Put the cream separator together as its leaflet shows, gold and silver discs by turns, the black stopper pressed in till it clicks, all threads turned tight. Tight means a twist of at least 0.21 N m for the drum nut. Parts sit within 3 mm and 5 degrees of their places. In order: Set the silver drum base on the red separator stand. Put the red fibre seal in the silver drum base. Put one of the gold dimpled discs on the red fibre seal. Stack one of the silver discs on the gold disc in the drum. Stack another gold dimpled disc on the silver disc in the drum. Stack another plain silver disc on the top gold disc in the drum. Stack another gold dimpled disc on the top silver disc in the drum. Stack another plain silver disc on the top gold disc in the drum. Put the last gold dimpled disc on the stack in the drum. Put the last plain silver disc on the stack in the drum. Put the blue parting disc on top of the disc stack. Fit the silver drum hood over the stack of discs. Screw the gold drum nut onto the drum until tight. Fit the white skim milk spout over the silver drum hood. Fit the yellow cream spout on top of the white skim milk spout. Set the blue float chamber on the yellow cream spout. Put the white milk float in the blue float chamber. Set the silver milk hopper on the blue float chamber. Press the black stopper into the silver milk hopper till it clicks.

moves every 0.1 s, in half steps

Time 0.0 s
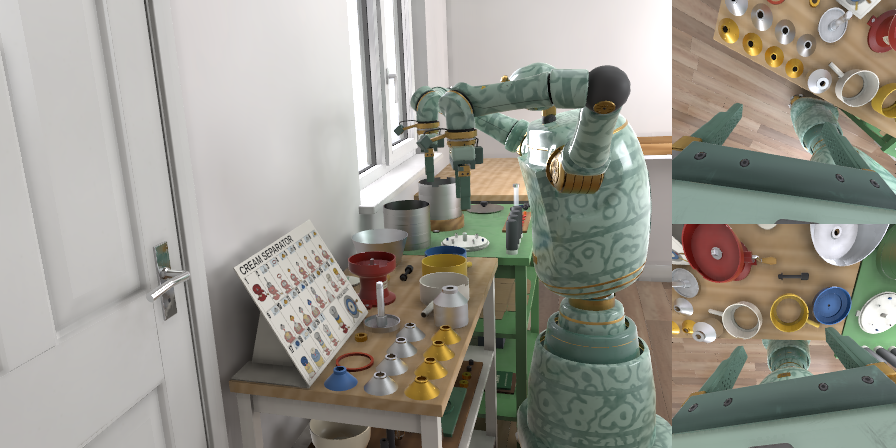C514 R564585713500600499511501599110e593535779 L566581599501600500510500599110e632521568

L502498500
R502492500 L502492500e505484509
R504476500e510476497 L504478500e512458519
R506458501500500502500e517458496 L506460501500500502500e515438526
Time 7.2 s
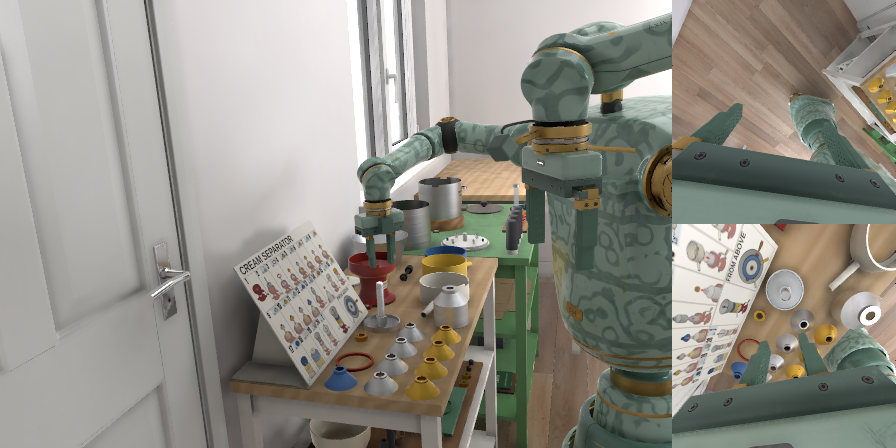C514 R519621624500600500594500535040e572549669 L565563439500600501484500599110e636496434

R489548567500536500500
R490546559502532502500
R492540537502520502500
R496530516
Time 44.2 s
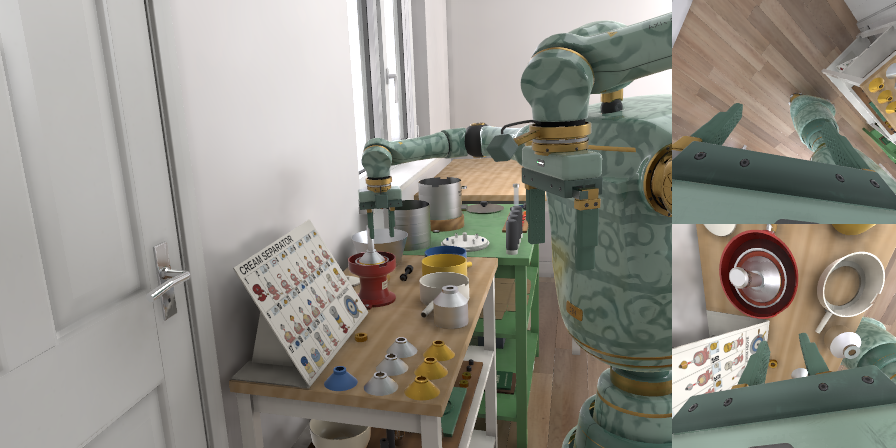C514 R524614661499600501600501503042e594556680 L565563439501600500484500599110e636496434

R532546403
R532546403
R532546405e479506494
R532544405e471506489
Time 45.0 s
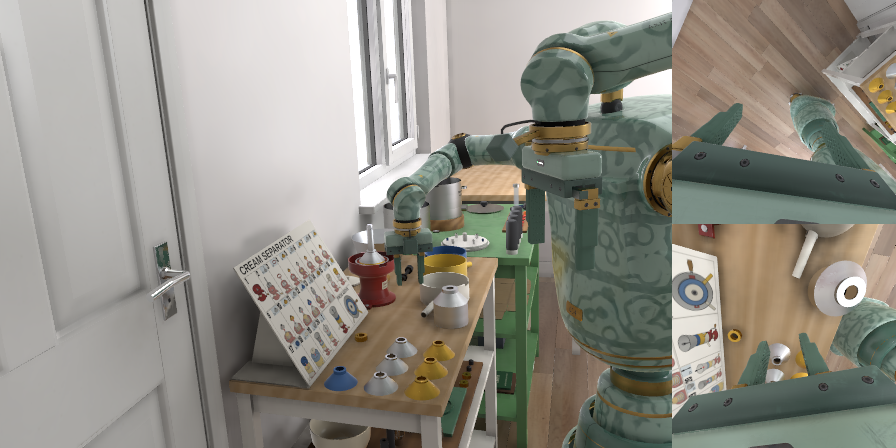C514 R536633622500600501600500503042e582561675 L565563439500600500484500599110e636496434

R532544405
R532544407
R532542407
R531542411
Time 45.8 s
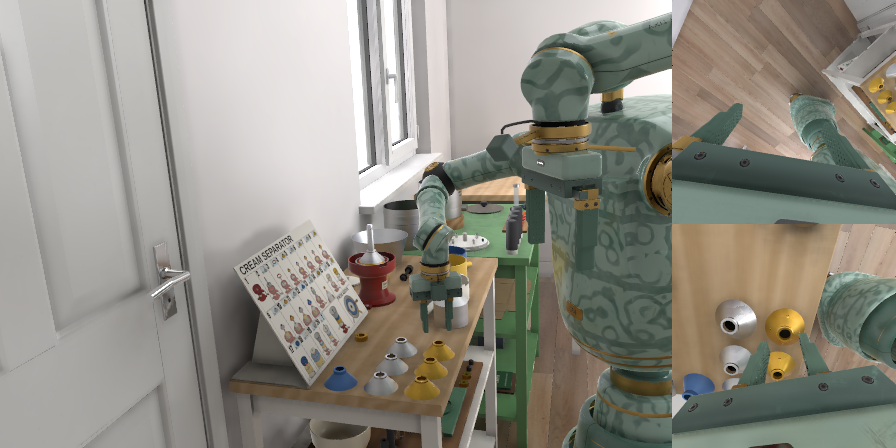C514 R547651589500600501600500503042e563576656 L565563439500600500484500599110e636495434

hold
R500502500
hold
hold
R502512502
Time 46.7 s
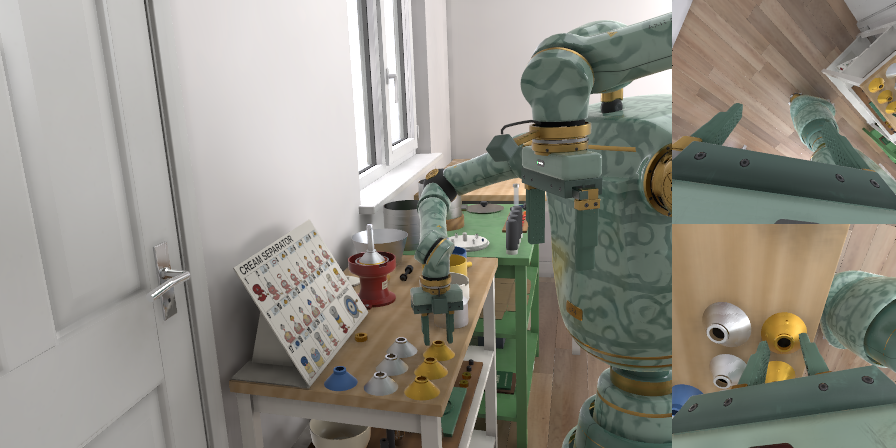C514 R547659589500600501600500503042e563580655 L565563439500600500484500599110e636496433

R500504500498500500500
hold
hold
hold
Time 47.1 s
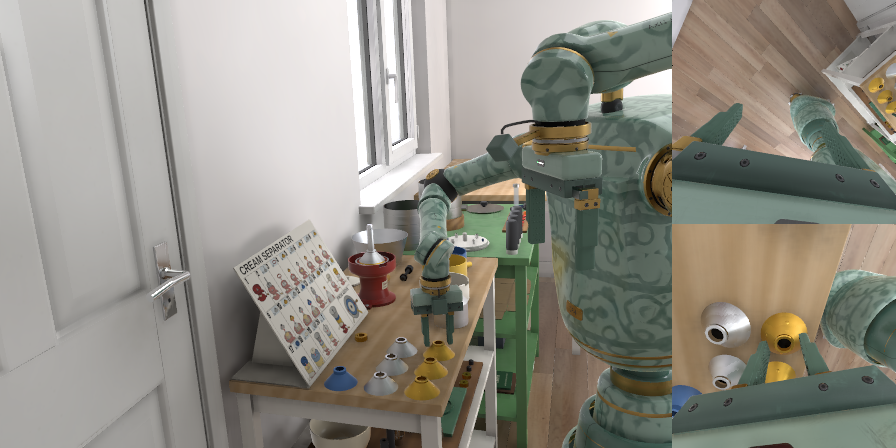C514 R547659589500600500600500503042e564581655 L565563439500600500484500599110e636496433

R500500500500500500460
R500500500500500500460
R500500500500500500473
hold
R502492502
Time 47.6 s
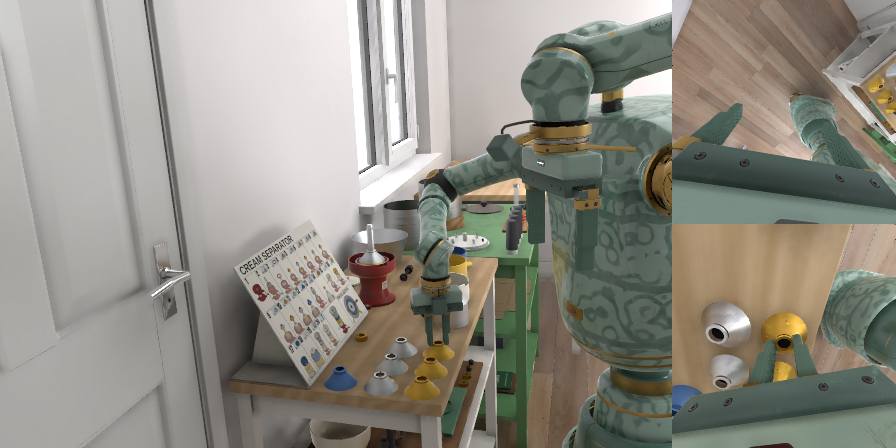C514 R547659589500600500600500503025e564581655 L565563439500600500484500599110e636496433

R499478506
R494462523
R485450553
R476444576
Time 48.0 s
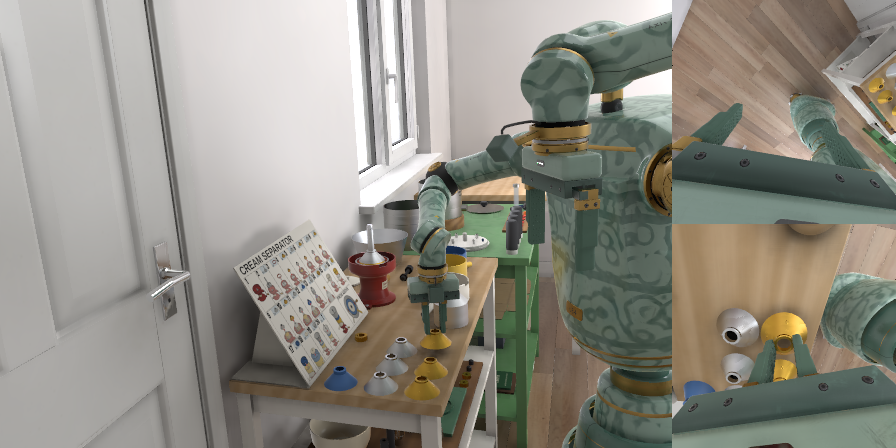C514 R546653593500600500600500503025e566575660 L565563439500600501484500599110e636496433

R473440588
R470438591
R470438591
R470440591
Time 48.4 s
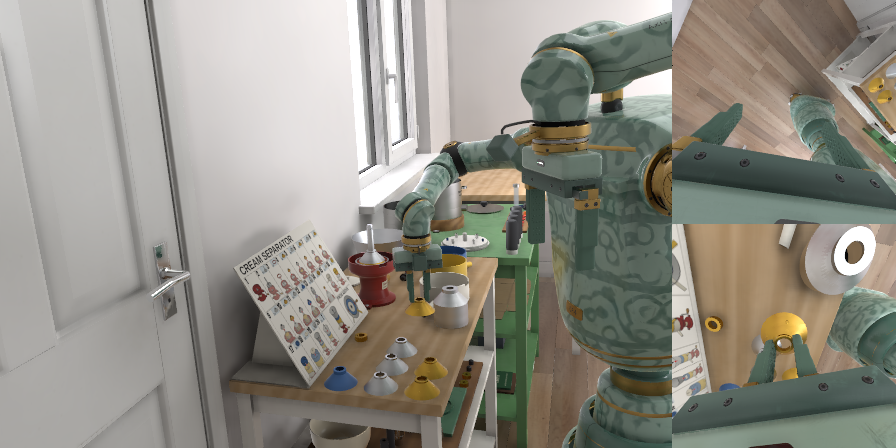C514 R539639614500600499600500503025e578565672 L565563439500600501484500599110e636496433

R470440591
R470438591
R470438591
R470438591
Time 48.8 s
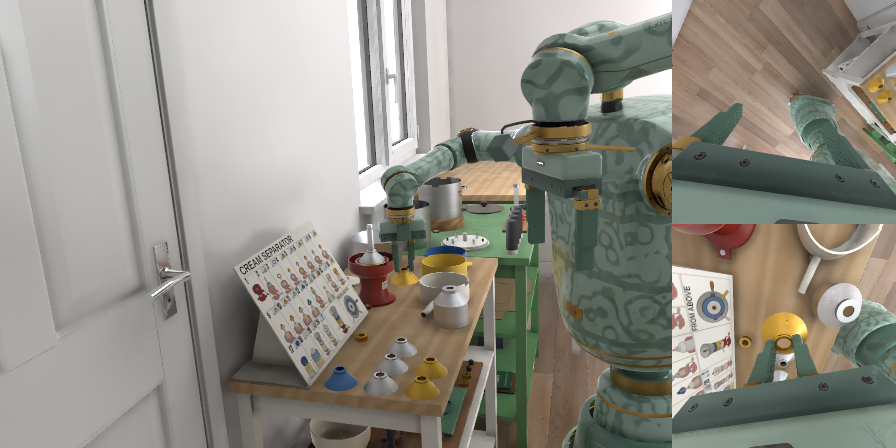C514 R534627631500600499600500503025e589558678 L565563439500600501484500599110e636496433

R470438591
R470438591
R470436591
R470438593504500500500
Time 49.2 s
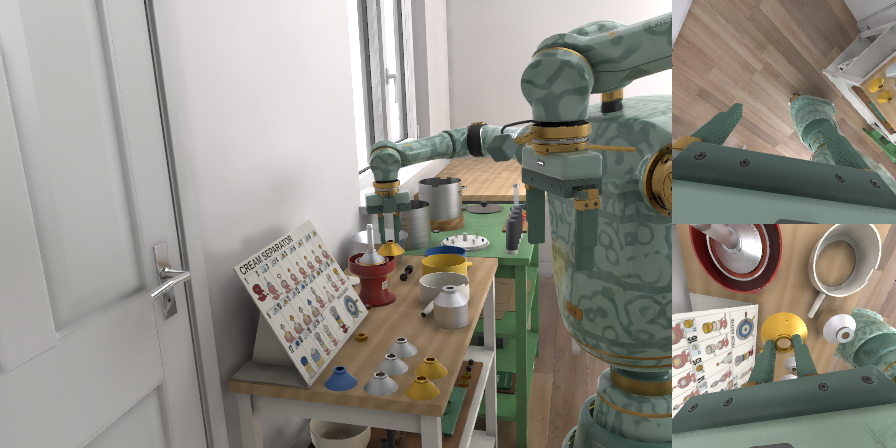C514 R527612653500600499600500503025e594555680 L565563439500600501484500599110e636496433

R468442593
R468448595
R466458599
R468476591
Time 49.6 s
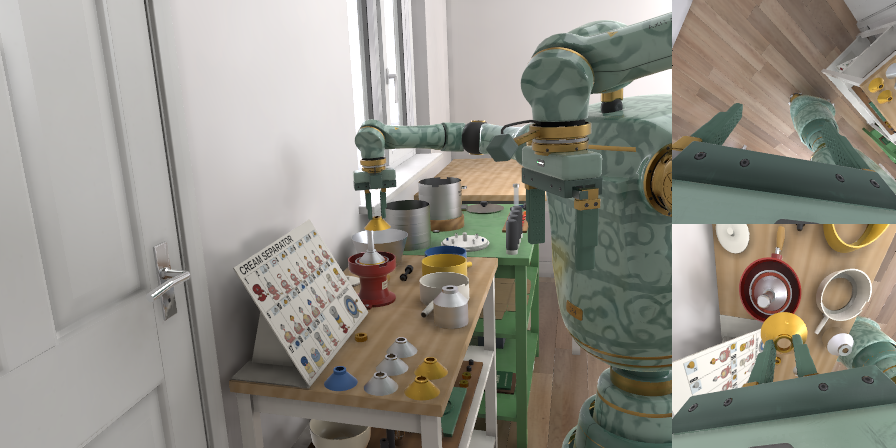C514 R521601674500600499600500503025e592554679 L565563439500600500484500599110e636496433

R474502574
R483522549
R492534521
R498528504
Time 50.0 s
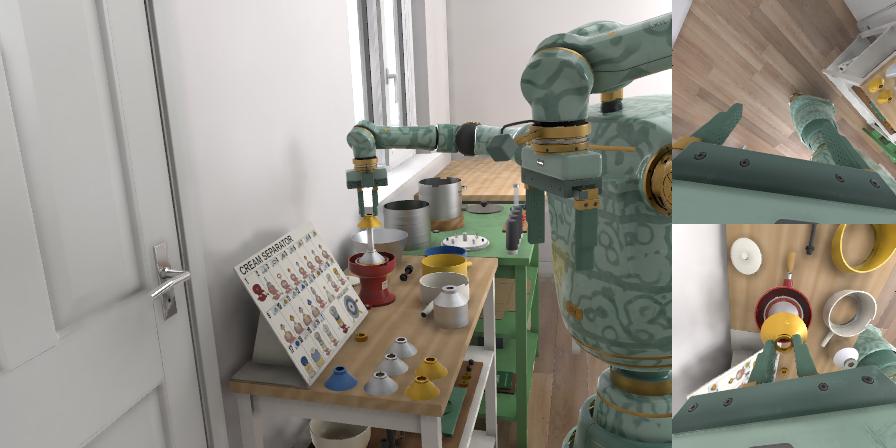C514 R517603685500600499600500503025e588554678 L565563439500600500484500599110e636496433

R500514500
hold
hold
R502510500
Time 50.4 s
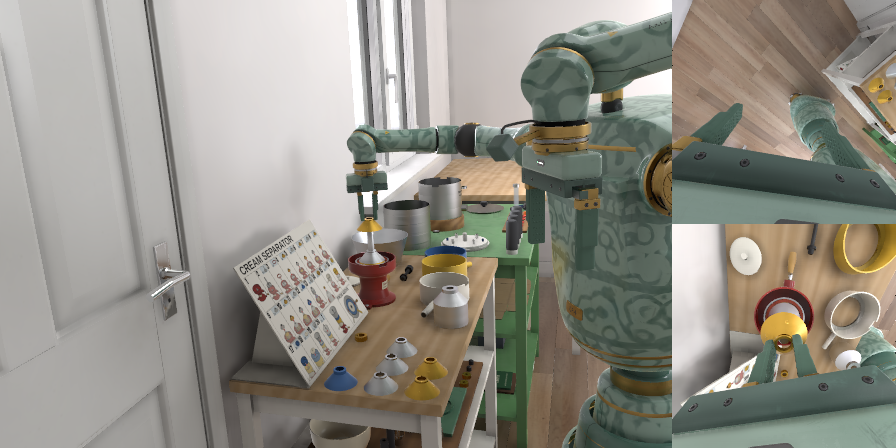C514 R517606685500600500600500503025e588555678 L565563439500600500484500599110e636496433

R502520498
R502530498
R500536500
R500544500
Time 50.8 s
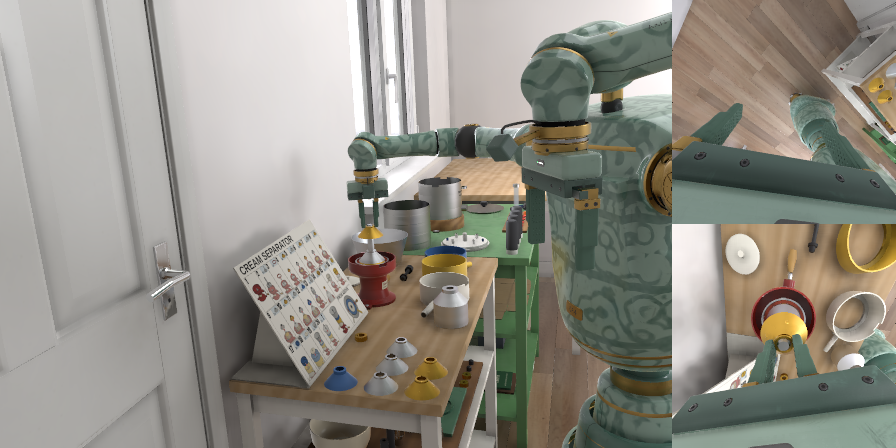C514 R517612685500600500600500503025e589556678 L565563439500600500484500599110e636496433

R500548500
R502548500
R502548498
R502542498
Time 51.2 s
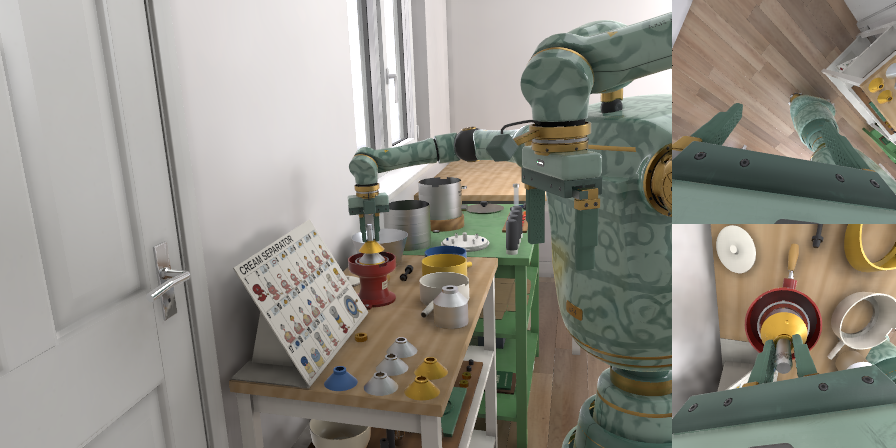C514 R517623685500600500600500503025e588558678 L565563439500600500484500599110e636496433

R500534500
R500518500
hold
hold
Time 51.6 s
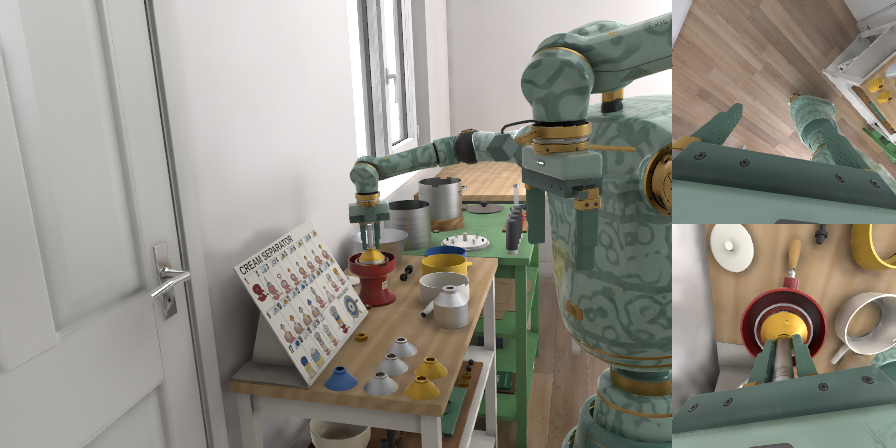C514 R517627685500600501600500503025e588559677 L565563439500600500484500599110e636496433

hold
R502500500498500500517
hold
hold
R500500500
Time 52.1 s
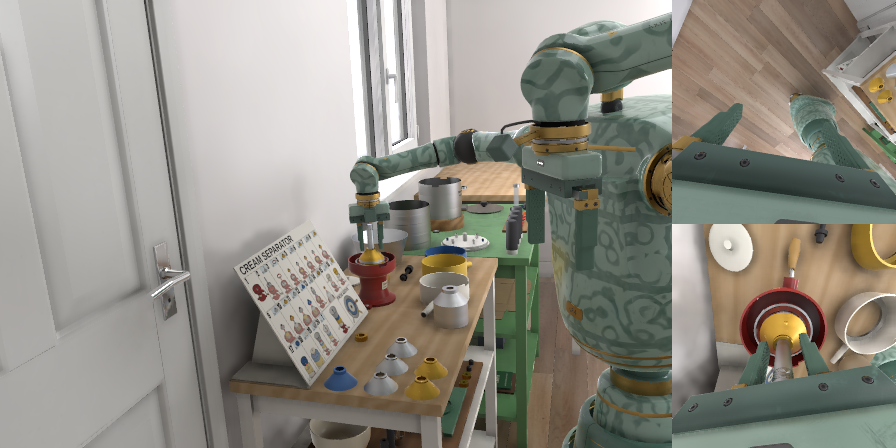C514 R517627685500600500600500503042e588559677 L565563439500600500484500599110e636496433

R500490500
R500476500
R500450500
R500422500
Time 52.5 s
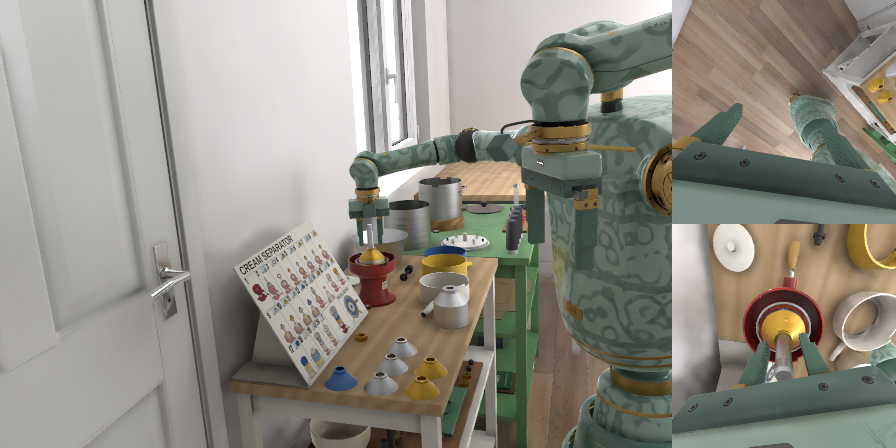C514 R517622685500600500600500503042e588558678 L565563439500600500484500599110e636496433

R500412500
R502422498
R503448488
R503480472
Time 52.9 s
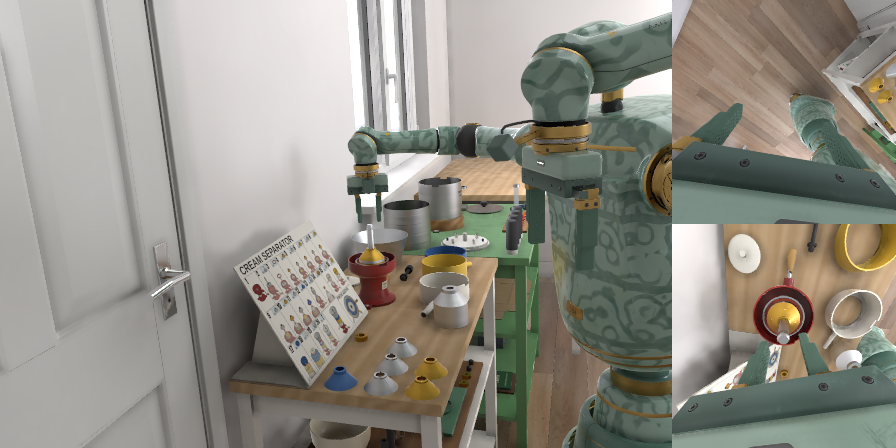C514 R517607684500600499600500503042e589555678 L565563439500600500484500599110e636496434

R505510450
R509530429
R513542413
R514548403
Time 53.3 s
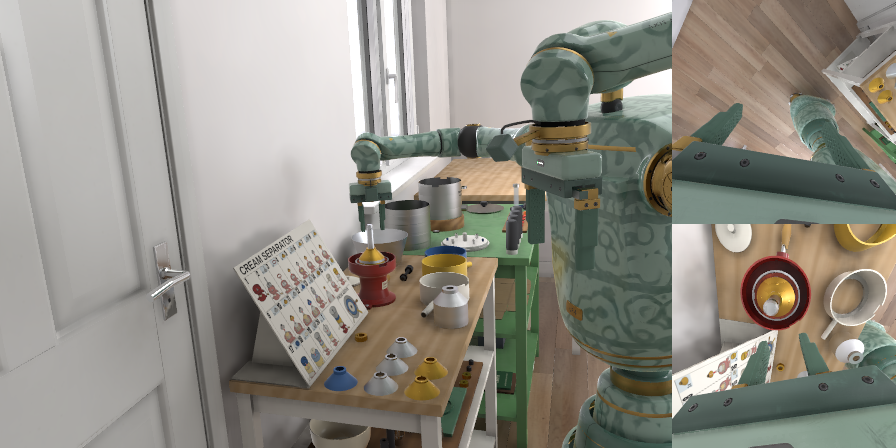C514 R518612670500600500600500503042e590556678 L565563439501600500484500599110e636496434

R514550401e488504497
R512550399
R512550399
R514550399
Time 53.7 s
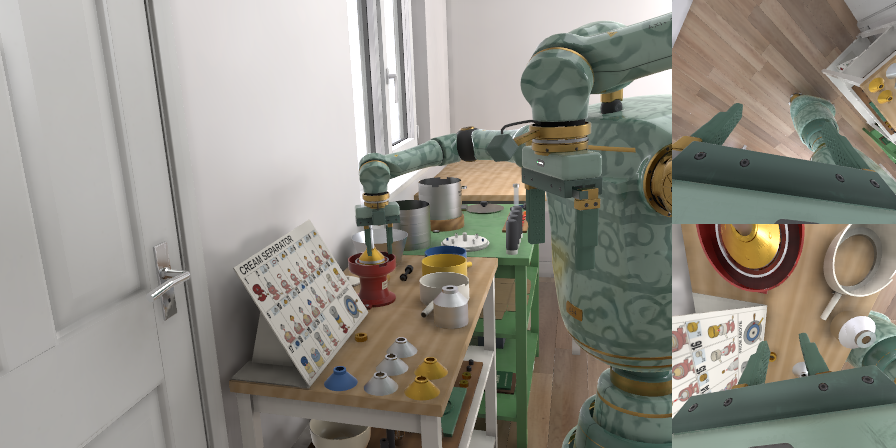C514 R521623648500600500600500503042e586558677 L565563439501600500484500599110e636496434

R512550401
R512550401
R512550401
R512550399
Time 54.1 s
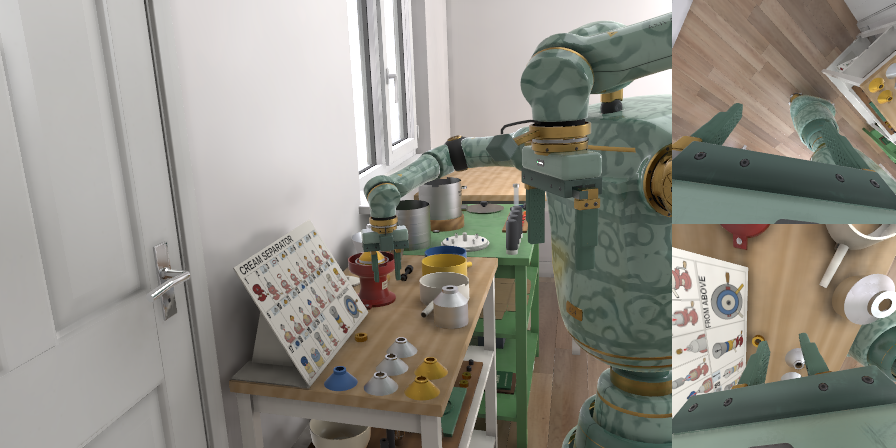C514 R523634627500600500600500503042e577563672 L565563439500600500484500599110e636496434

R512550399
R512548401e448532454
R514546407e451530451
R511542413
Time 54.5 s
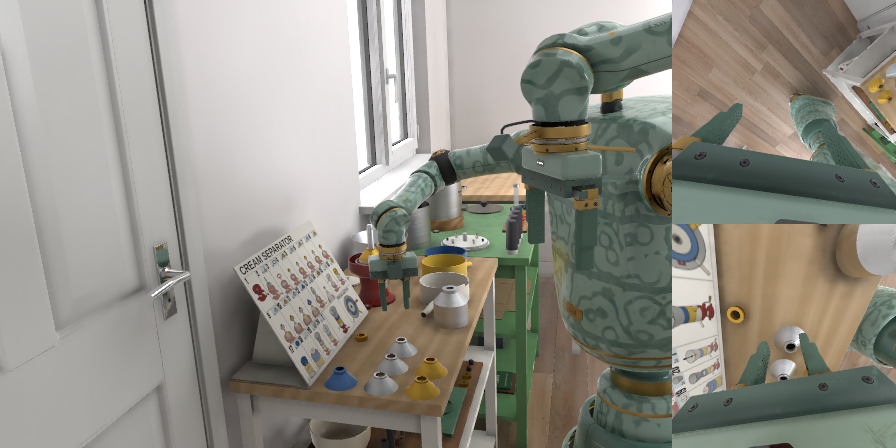C514 R525643608500600500600500503042e566570662 L565563439500600500484500599110e636496434

R509540437
R505536468
R501524490
R500512498
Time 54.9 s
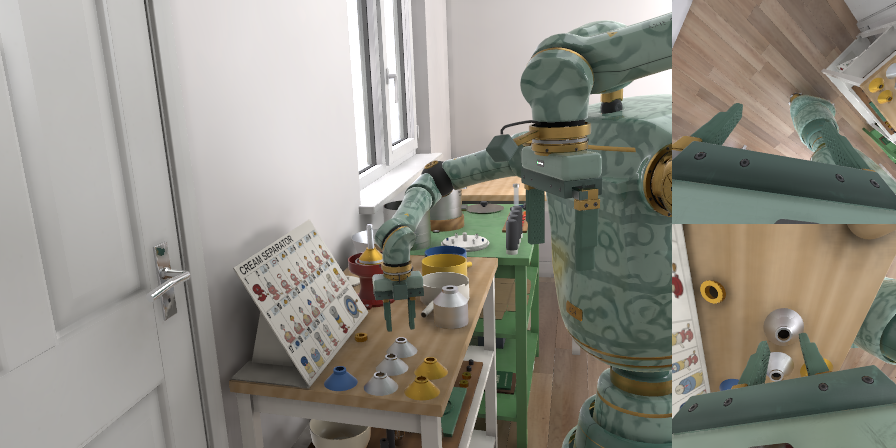C514 R527652597500600500600500503042e562576656 L565563439501600500484500599110e636496434

R500502500
hold
hold
R500512502
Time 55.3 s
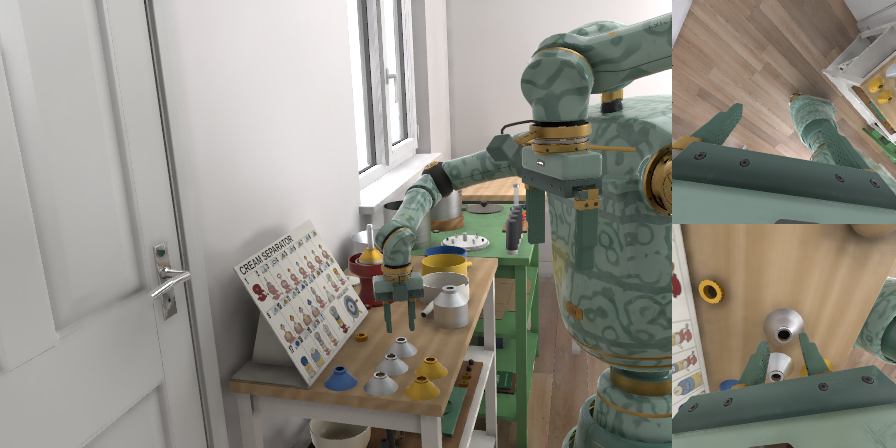C514 R526653597500600500600500503042e562576656 L565563439500600500484500599110e636496434

R500524502
R502530500
R502528500
R502516502500502502500
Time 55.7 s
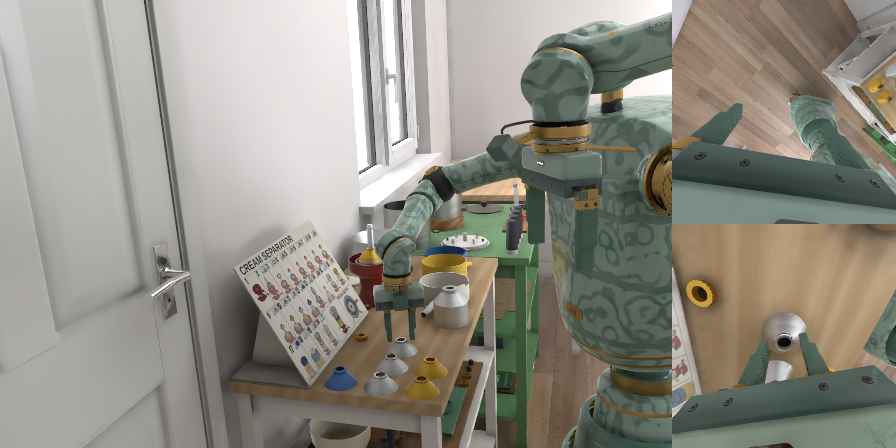C514 R526658597500600500600500503042e562579655 L565563439500600500484500599110e636496434

hold
R500500500
hold
R500500500500500500460
R500498500500500500460
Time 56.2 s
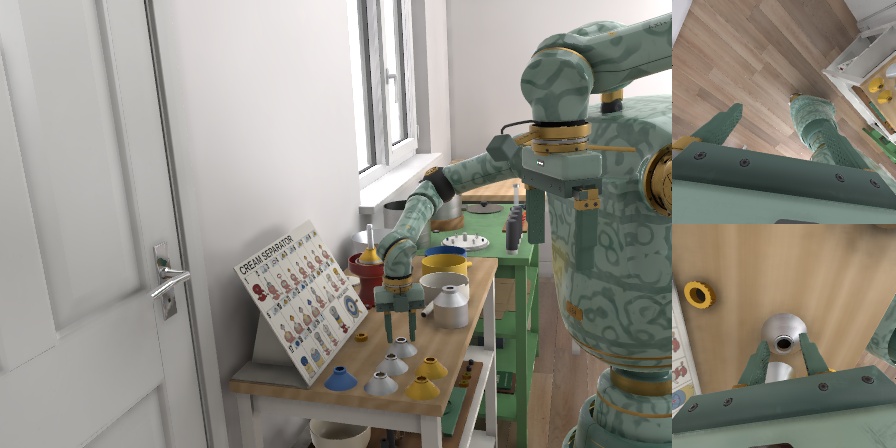C514 R527659597500600500600500502027e562579655 L565563439500600500484500599110e636496434

R500498500500500500460
R500500500500500500490
R500492502500500500490
R500480504500500500490
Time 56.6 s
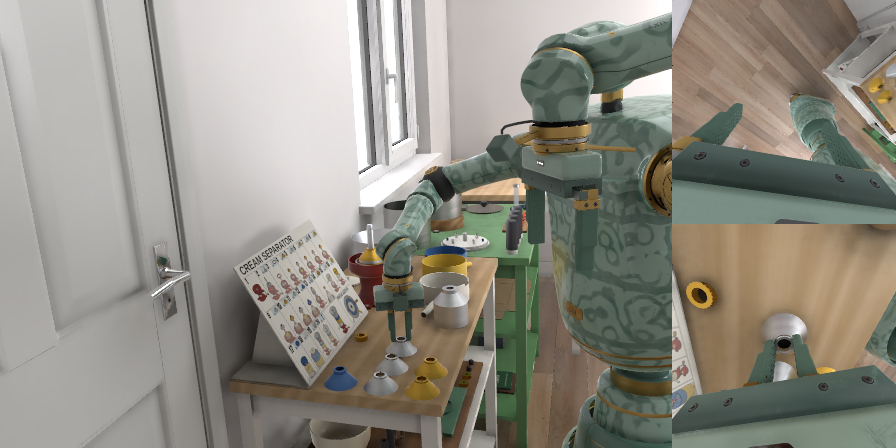C514 R526658597500600500600500502025e562579655 L565563439500600500484500599110e636496434

R498464520
R497450546
R493442568
R492438580
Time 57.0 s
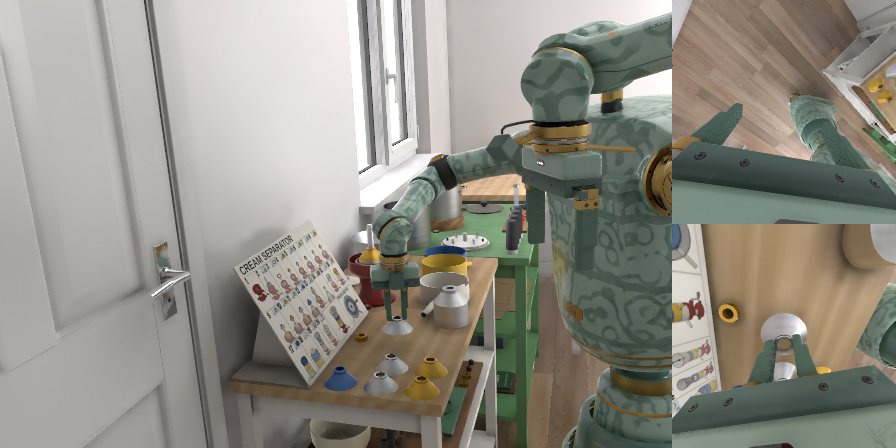C514 R525649606499600500600501502025e567572662 L565563439500600501484500599110e636496434

R491436584
R491436586
R491436586
R489436585
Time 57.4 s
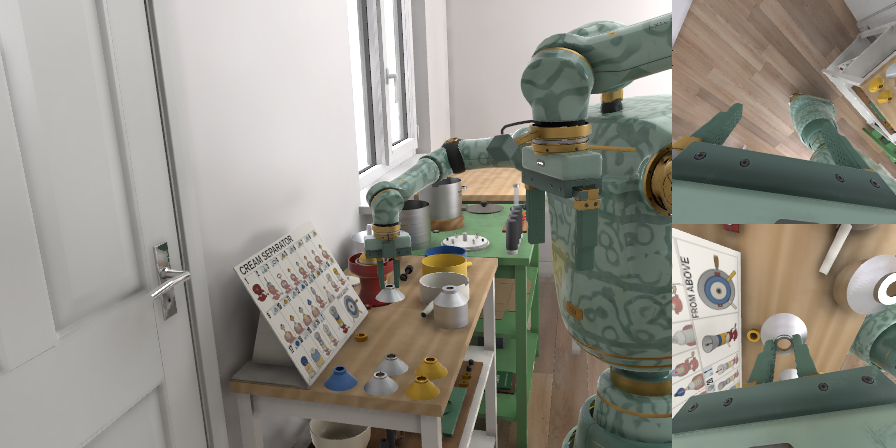C514 R523633626499600499600501502025e576564671 L565563439500600501484500599110e636496433

R489436585
R489436585502500500500
R491436586
R491436586
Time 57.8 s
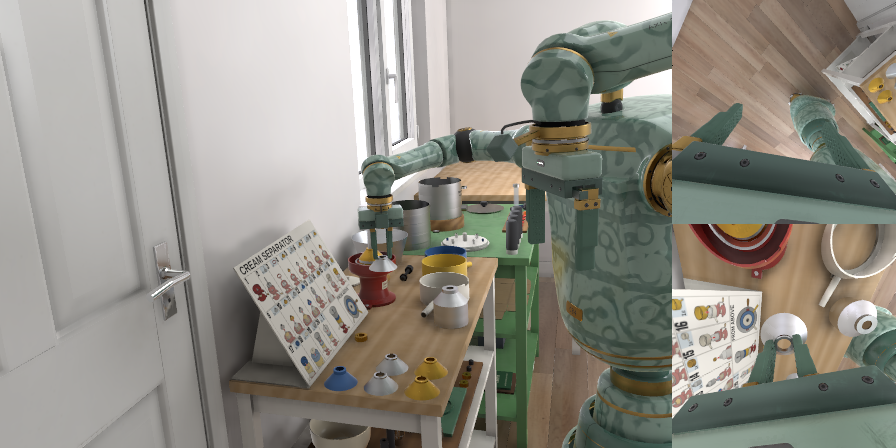C514 R521620644499600500600501502025e585558676 L565563439500600501484500599110e636496434

R489436585
R489436585
R489438585
R489440587
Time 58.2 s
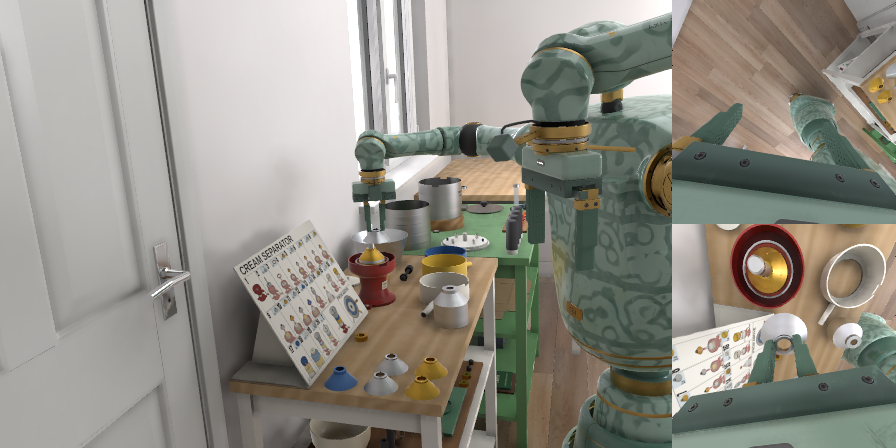C514 R519606663499600499600501502025e590555678 L565563439500600501484500599110e636496434

R489450591
R488462595
R489482585
R493508566
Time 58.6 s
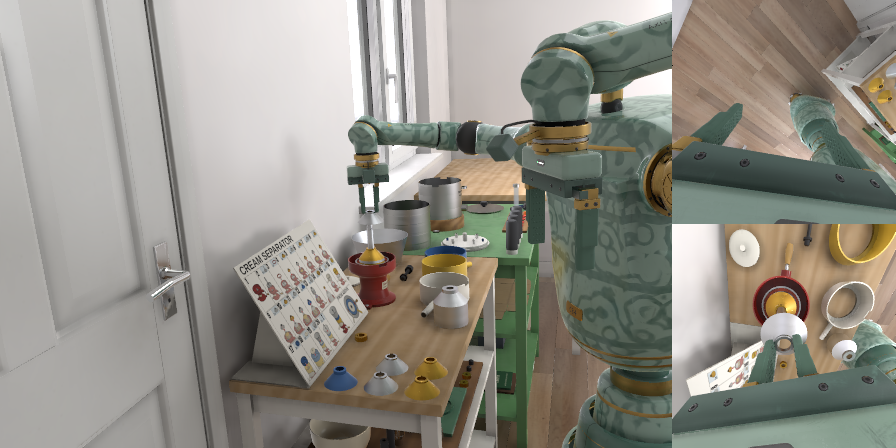C514 R517600681500600499600500502025e589553678 L565563439500600500484500599110e636496434

R496528540
R496534516
R498526504
R500512500
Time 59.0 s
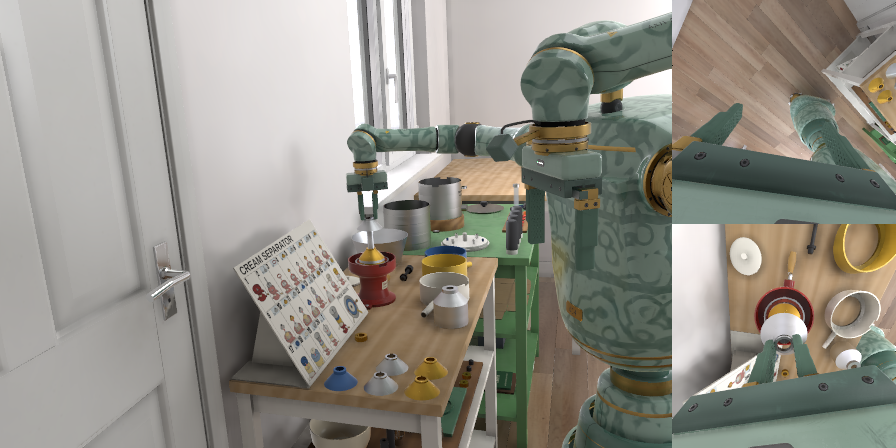C514 R517606685500600500600500502025e589554678 L565563439500600500484500599110e636496434

hold
hold
R502508500
R502518498
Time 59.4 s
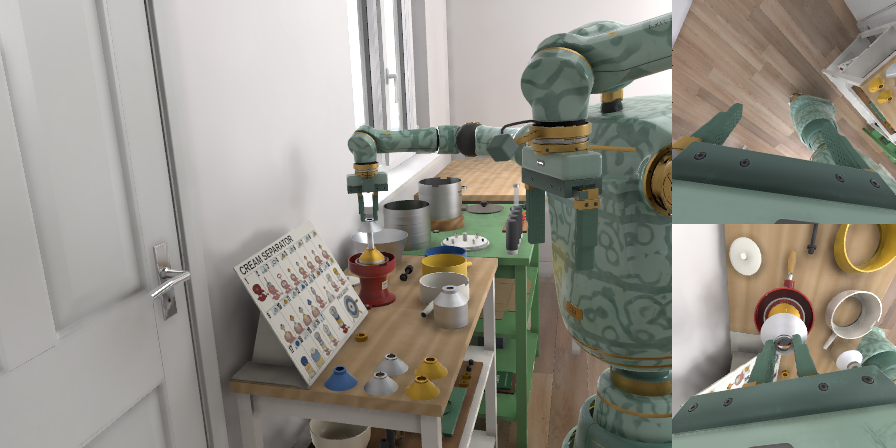C514 R517607685500600500600500502025e589555678 L565563439500600500484500599110e636496434

R500526498
R500532500
R500540500
R502544500
